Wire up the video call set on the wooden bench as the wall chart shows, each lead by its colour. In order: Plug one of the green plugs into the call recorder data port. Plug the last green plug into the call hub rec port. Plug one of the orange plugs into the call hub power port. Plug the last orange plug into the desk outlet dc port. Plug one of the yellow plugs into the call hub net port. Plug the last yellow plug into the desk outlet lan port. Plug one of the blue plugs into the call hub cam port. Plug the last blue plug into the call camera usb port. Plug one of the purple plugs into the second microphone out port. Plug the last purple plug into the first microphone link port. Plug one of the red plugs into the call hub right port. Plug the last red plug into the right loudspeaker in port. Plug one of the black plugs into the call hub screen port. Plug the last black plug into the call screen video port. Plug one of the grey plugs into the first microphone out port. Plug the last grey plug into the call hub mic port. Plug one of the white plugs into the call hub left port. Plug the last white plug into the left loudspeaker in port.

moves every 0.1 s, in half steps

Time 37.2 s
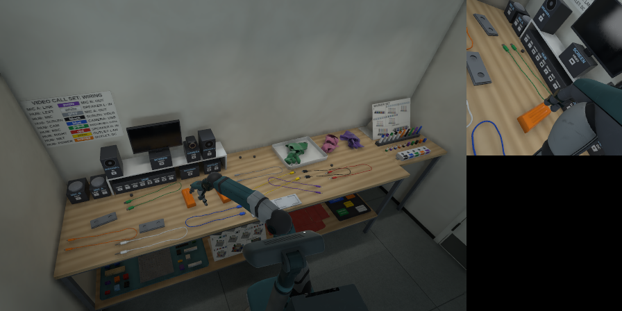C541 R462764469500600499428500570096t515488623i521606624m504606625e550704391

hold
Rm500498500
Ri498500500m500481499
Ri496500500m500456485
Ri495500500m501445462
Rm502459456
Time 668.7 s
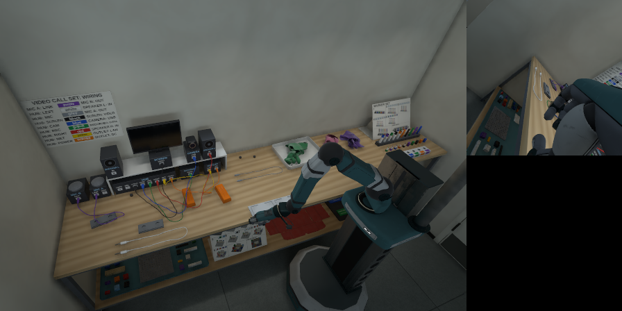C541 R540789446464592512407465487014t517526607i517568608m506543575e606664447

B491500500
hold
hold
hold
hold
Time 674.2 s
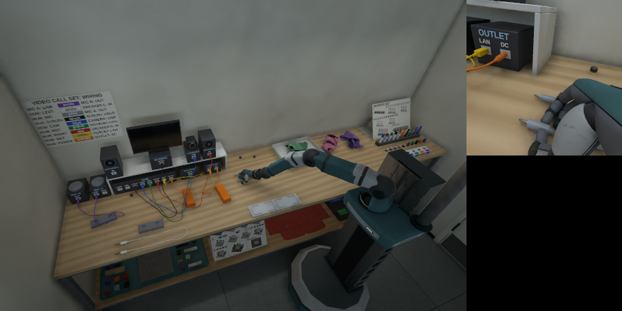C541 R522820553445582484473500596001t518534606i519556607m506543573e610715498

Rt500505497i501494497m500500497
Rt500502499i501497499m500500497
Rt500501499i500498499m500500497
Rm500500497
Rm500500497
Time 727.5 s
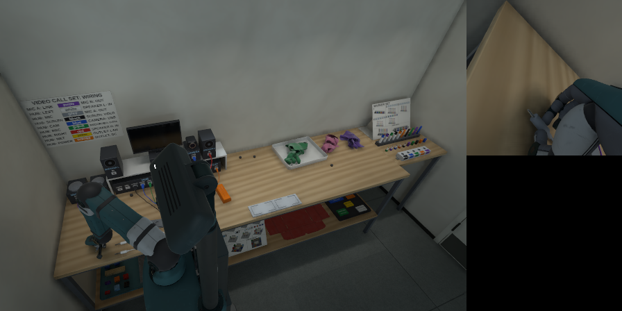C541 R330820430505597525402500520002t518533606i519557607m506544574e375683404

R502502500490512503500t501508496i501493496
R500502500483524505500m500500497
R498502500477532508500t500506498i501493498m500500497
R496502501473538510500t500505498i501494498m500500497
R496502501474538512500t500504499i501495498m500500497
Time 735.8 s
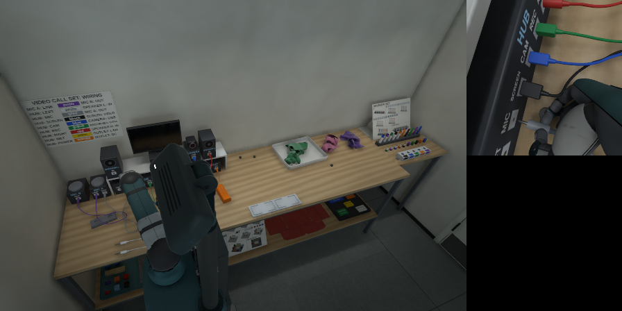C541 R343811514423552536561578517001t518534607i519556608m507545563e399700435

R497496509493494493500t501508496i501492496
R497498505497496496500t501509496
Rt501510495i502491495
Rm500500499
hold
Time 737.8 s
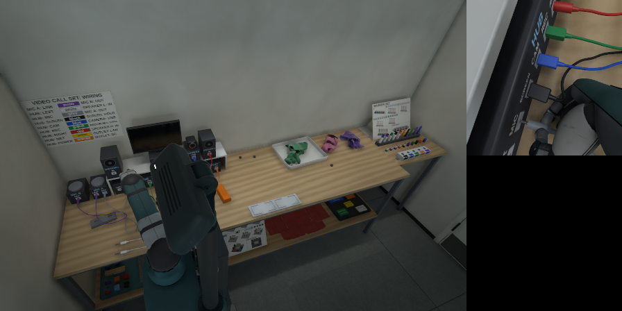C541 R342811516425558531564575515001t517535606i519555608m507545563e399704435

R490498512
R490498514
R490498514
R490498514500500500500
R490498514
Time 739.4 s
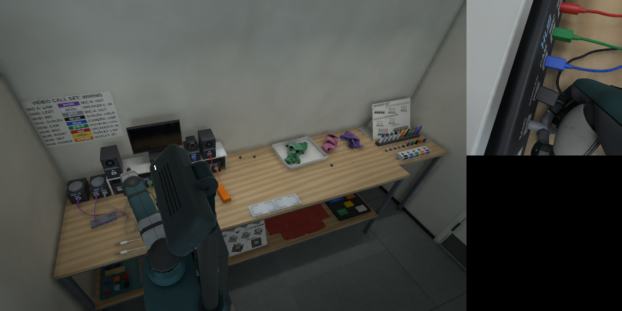C541 R342811519425558532564575515000t516535606i519555608m507545563e399707436

R496498501t503505498i501497496m500499505
Rt501497500i499507499m500499509
Rt501494501i499509500m500499508
R496500501500500500500t501494502i499509501m500500504
R497500490505502505500t501496500i499506501m499500502
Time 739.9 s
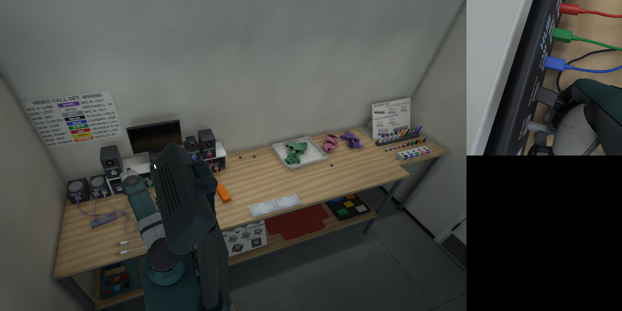C541 R342811519425558532564575514009t517530607i518564608m507544572e399706436

R501500478512504510500t500499499m499500502
R503500469514504514500m500500502
R503500469512504512500
R503500481507504509500i500498500m500500501
Rm500500501
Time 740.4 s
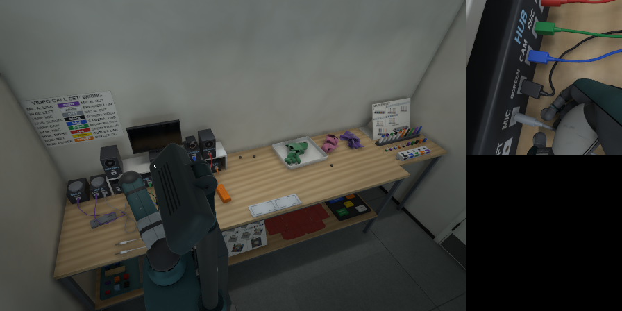C541 R342811513421547540557580520012t517529606i517567608m506544574e398699434

R500500498t500501500i500498500
hold
hold
hold
hold
hold
hold
hold
hold
hold
hold
hold
hold
hold
hold
Rm499501500
hold
hold
hold
hold
Rm501499500
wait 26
Rt500504500i501495500
hold
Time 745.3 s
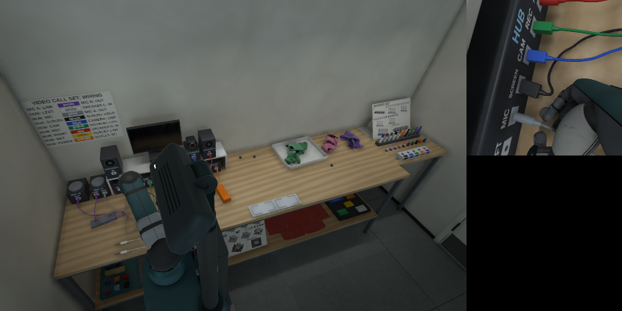C541 R342811513421546540557580520008t517530606i518564608m507543574e398699434

Rt500504500i501494500
Ri500494500
Ri500494500
Rt500502500i500494500
Rt500502500i501494499
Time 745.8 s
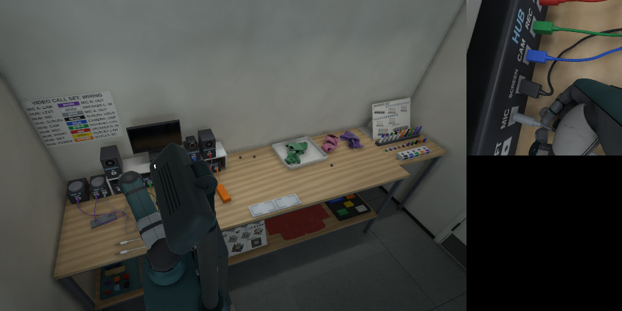C541 R342811513421546540557580520000t517535606i519555609m507543574e398699434

Rt500503500i501494499
Rt500503500i500500499
Rt500504500
Rt500504500
Rt500504500
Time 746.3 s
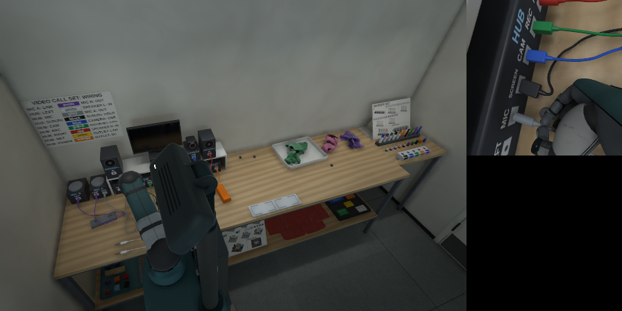C541 R342811513421546540557580520000t517539607i519555609m507543574e398699434

Rt500505499
hold
Rt501501498i501497498
Rt501503497i501494497m500500497
Rt501503498
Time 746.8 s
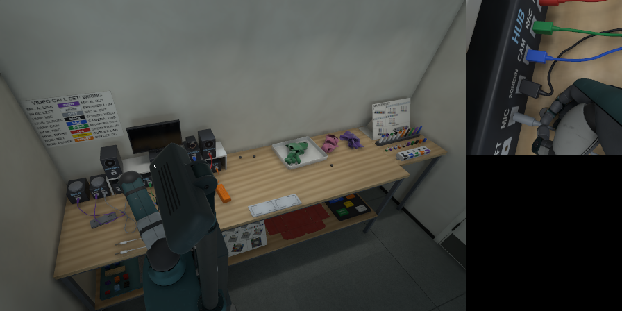C541 R342811513421546540557580520000t517540606i519555608m507543573e398699434

Rm500500497
Ri501496498m500500497
Rm500500497
Rm500500497
Rm500500497
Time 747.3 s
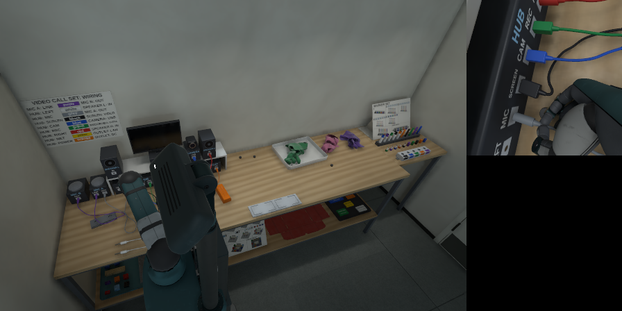C541 R342811513421546540557580520000t517540606i519555608m507543568e398699434

R501500504
R501502506m500501498
R499500508
R496498511t501504498m500501499
R494498513t501505498i501495497m500501498
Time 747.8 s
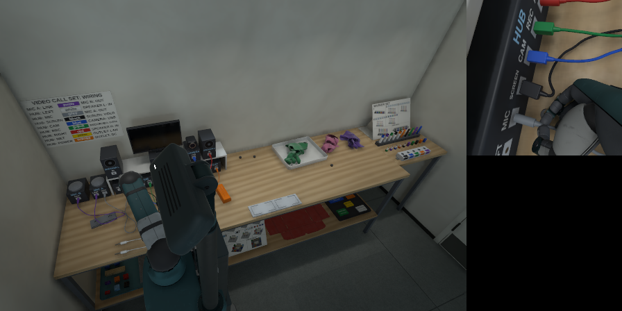C541 R342811514421547540557580520000t517540606i519555608m507544566e398699434

R494498515i501494497
R494498517t502506498i501493497m500500498
R493498517t502507497
R491498520i501492496
R491498522502500502500
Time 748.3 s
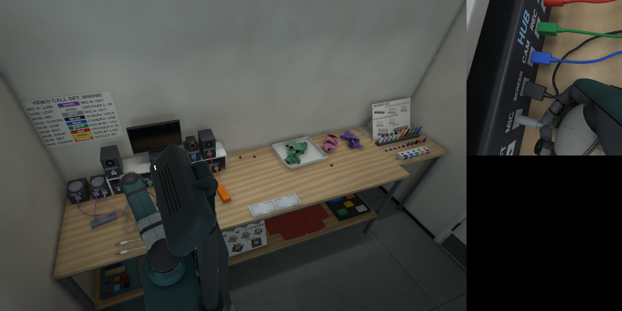C541 R342811515421547540557580519000t514540604i519555608m507545563e399701435

hold
hold
hold
R497498507500500500500t505505499i501494497
R500500498t505497503i500502499m500498503
R499500496t504490502i499511500m500498508
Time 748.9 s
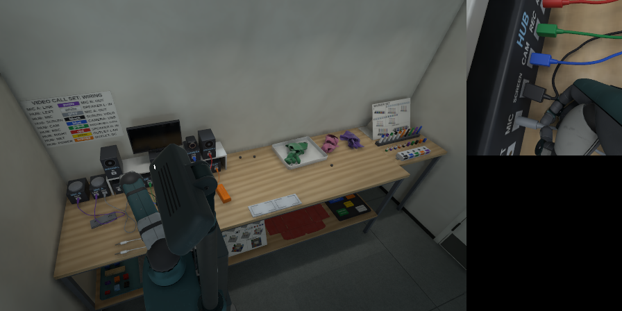C541 R343811515421546541557580520000t514540605i519555608m507544564e399700435

R497500496500498500500t503488502i498514500m500500507
Rt501488500m499500506
R499500496t500493500m499501505
R508490485
R514480474
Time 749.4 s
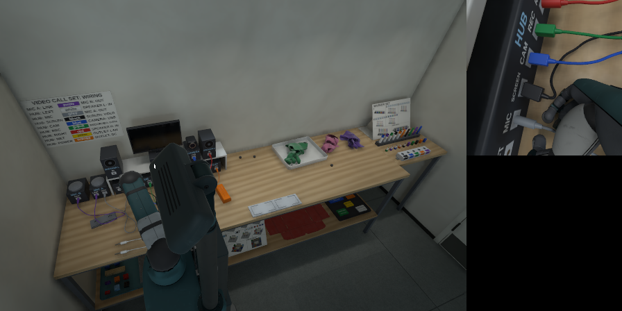C541 R343810514421546540557580520016t517526606i517569608m506544574e399698434

R519466463
R522456456500498500500
R526444445502494498500
R528438433505488495500
R527442423513474490500
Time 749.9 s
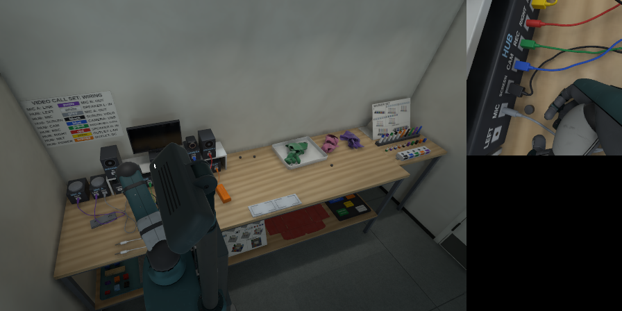C541 R350798501420547538557578524016t517525606i517569608m506544574e401679429

R524452419520460483500
R522462418523452478500
R520470420527448476500
R520476420529446475500
R520480420529448475500
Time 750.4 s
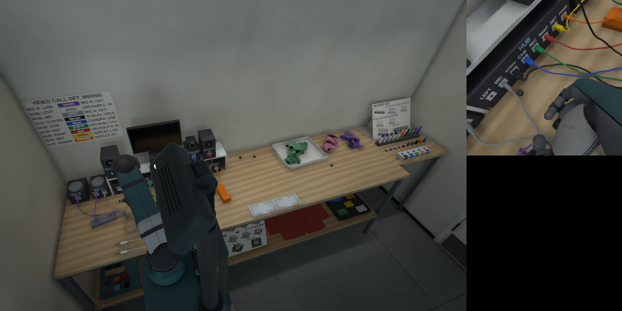C541 R356789481418555517553561559016t517525606i517569608m506544574e405663421

R520494418529450475500
R522510416529450475500
R523526414528450473500
R523536412528450473500
R525542413531452475500
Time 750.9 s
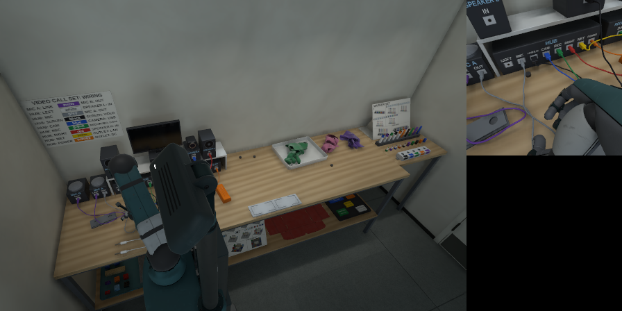C541 R364792456432573497524527593016t517525606i517569608m506544574e404661418

R525544413531452475500
R524548415529454475500
R522552422527458478500
R512552448518472487500
R504548475509486495500
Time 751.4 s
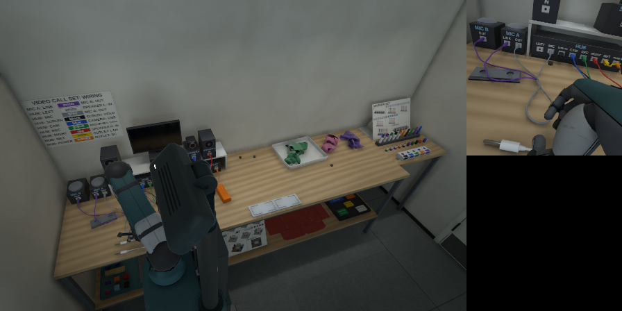C541 R371805437450586494490501599016t517525606i517569608m506544574e395674422

R499530492
hold
hold
hold
R481510497500496500500i500499500
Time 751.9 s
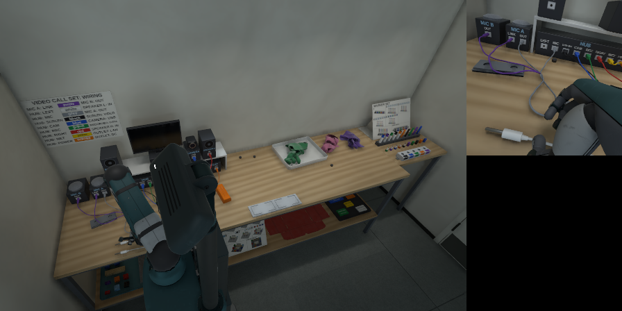C541 R371809436450587494488500599016t517525606i517569608m506544574e394679423

R465522495500492500500t500503500i500497499m500500499
R459528494498490498500t500501500i500499500m501500500
R461528494498492500500t500503499i500497499m500500499
R475526496500494500500t500499500i500499500m500500501
R488526498t500501499i500497499m500500499
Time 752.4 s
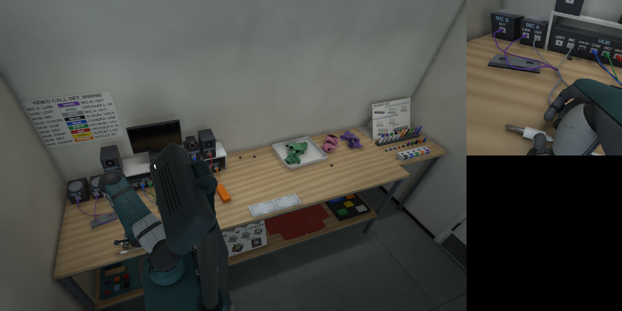C541 R362816434451587490481500598013t517527606i517566607m506544574e388685421

R496524499t500500501i500501500m500500501
R498522500i500501500
R502514500
hold
Rt500499500
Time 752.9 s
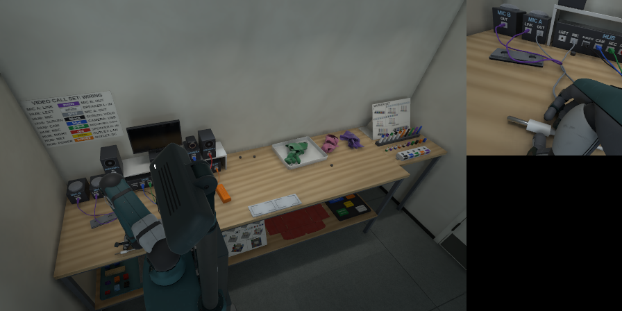C541 R362820434451587490480500598013t517528607i517567607m506544574e387689422

hold
hold
hold
Rt500504500i500495500
hold
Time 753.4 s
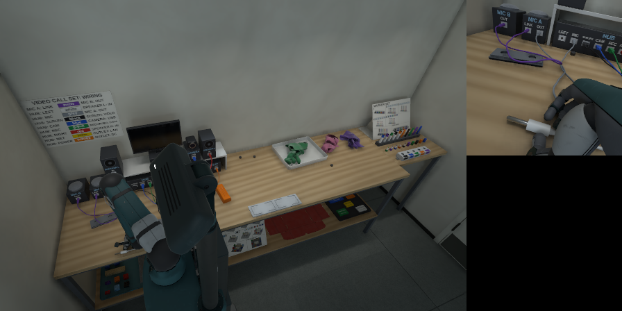C541 R362820434451587490480500598012t518528606i517566607m506544574e387689422

R498502500t500504500
Rt500503500i501495500
hold
Rt500502500i501495500
Ri500495500
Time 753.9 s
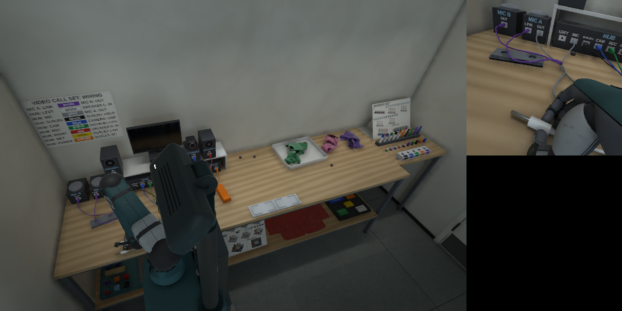C541 R362820434451587490480500598004t518532606i519559608m506544574e387689422

Rt500498500i499500500
Rt500502498i500498498m500500499
Rt500506497i501495497m500500497
Rt500508497i501493497
Rt500505498i501495498m500500497
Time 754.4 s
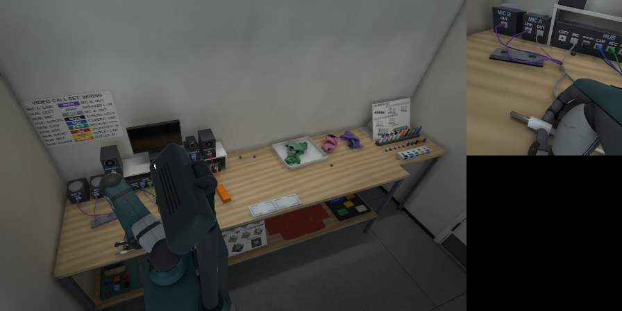C541 R362821434451587490480500598002t518533605i519557607m506544572e387689422

Rt500503499i500496499m500500497
Rt500502499i500497499m500500497
Rt500503499m500500497
Rt500504498i501495498m500500497
Rm500500497
Rt500505497i501494497m500500497
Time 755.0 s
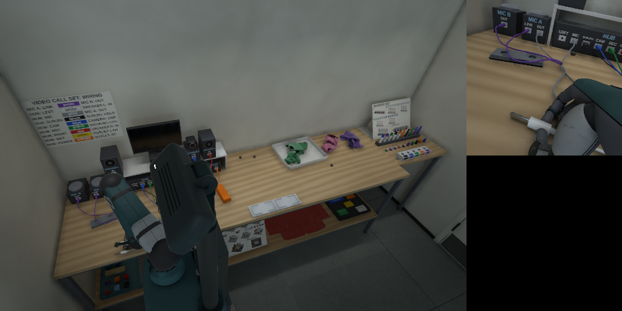C541 R362820434451587490480500598002t518534606i519558607m506544566e387689422

Rt500506497i501493497m500500497
R500498498t501507497i502492496
R500480498m500501498
R500460500t501506498i501493497
R500452500t501503498i500496498
